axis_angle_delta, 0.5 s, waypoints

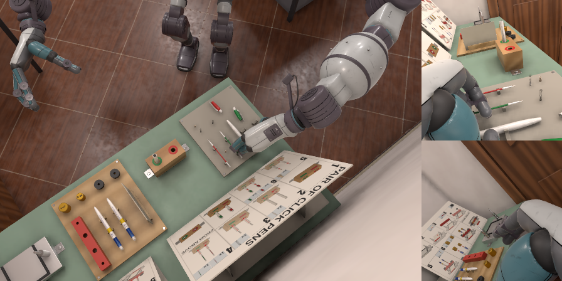R 761 -261 962, 53 81 -26, 84 -55 1, 119, tips 21 -14 152, 30 130 154, 6 130 155. L 769 260 823, -15 -36 -92, -78 61 -11, 9, tips 24 -38 133, 26 -79 135, 9 -54 93. Base. Camera 1156 226 1838, -34 -5 -94, -17 99 0

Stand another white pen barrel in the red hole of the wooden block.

right position: 0.0 0.0 0.0; thumb: 0.0 0.0 0.0; index: 0.0 0.0 0.0; middle: 0.0 0.0 0.0
left position: -0.2 -0.2 -1.4; rotation: -0.72 0.32 0.62 0.3; gripper: 0.6; thumb: 0.0 -0.2 0.0; index: 0.0 0.2 0.0; middle: 0.0 0.0 0.1
base: 0.0 0.0 0.0
